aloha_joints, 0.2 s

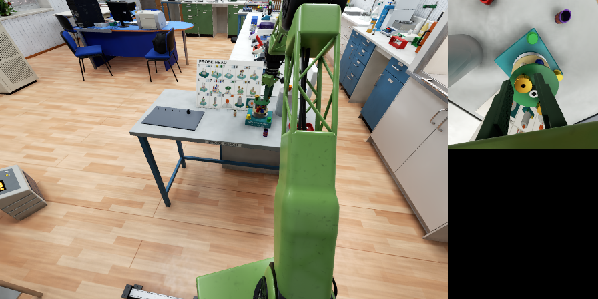R joints 18 41 85 0 55 122, 905 -272 159, 0 0 -100, -65 76 0, 33. Torso joints 633. Base. Camera 20 176 679, 71 -16 -69, -22 -97 0
[0.311, 0.708, 1.476, -0.002, 0.954, 2.122, 0.32, 0.633, 0.000, 0.000, 0.000]

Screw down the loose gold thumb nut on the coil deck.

[0.312, 0.707, 1.476, -0.001, 0.954, 1.780, 0.32, 0.633, 0.000, 0.000, 0.000]
